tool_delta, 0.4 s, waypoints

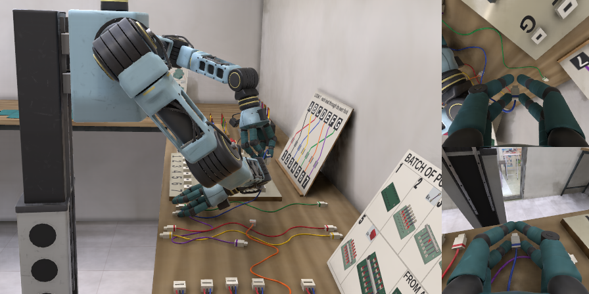R -92 481 1299, -88 47 11, 12 0 99, 0, tips 19 -6 131, 19 7 131, -19 16 131, -19 -14 131. L 127 362 1413, 27 92 -28, 73 0 68, 3, tips 18 10 131, 19 -10 131, -19 -13 132, -19 13 132. Base. Camera 509, 1 24 97, 100 -3 0

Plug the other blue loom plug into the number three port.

R506500497499497498501t500502499i500497498m500496498r500505498 L500500499500500501501m500537476r500463475 B500500500
